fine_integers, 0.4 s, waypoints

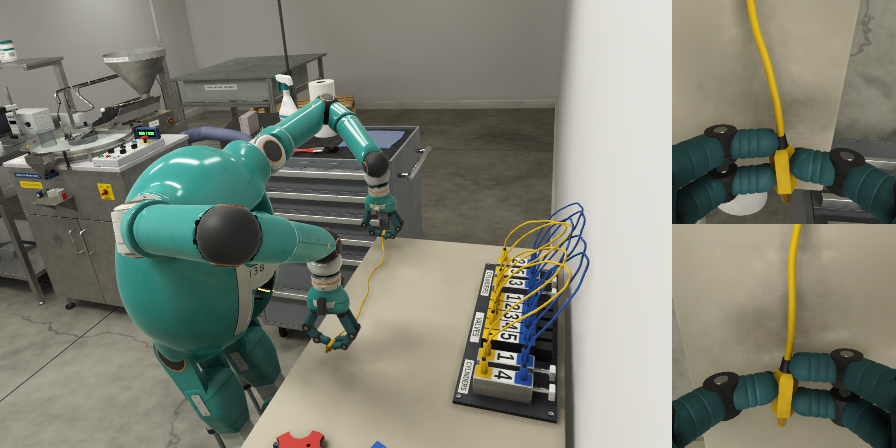R 359 -119 28, 2 -8 -100, 100 7 1, 6, tips 0 -12 128, 12 11 130, -12 11 130. L 315 393 27, 1 7 -100, -100 -4 -2, 6, tips 0 12 128, 12 -11 130, -12 -12 130. Base. Camera 763 -923 737, -38 82 -43, 92 37 -10
35876,-11889,2823,20924,22532,-731,592,0,-1175,12821,1152,1113,12988,-1151,1141,12984,31455,39340,2717,-22184,21352,638,604,0,1174,12802,1152,-1129,12975,-1151,-1151,12958,0,0,0

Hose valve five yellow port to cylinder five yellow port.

35727,-11518,3423,20937,22552,-802,0,0,247,11897,1151,-135,12278,-1151,-262,12235,31419,38894,3317,-22213,21399,638,0,0,-145,11910,1152,63,12309,-1151,153,12333,5,13,0
